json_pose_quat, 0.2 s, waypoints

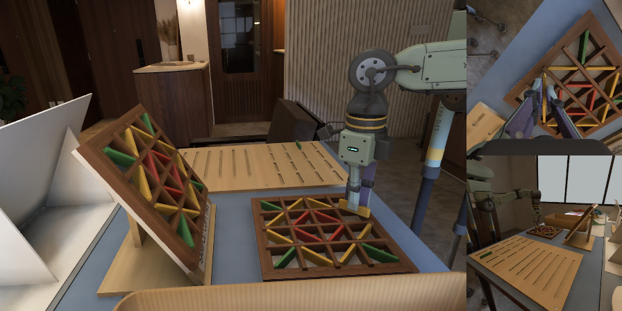R 637 84 54, 0 0 -100, 89 45 0, 6. Base. Camera 1001 452 354, -28 -88 -38, -94 33 -5
{"arm": {"position": [0.637, 0.084, 0.054], "rotation": [0.000, -0.525, -0.851, -0.001], "gripper": 0.006}, "base": [0.000, 0.000, 0.000]}

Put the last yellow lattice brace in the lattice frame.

{"arm": {"position": [0.637, 0.084, 0.050], "rotation": [0.000, -0.521, -0.853, -0.001], "gripper": 0.000}}
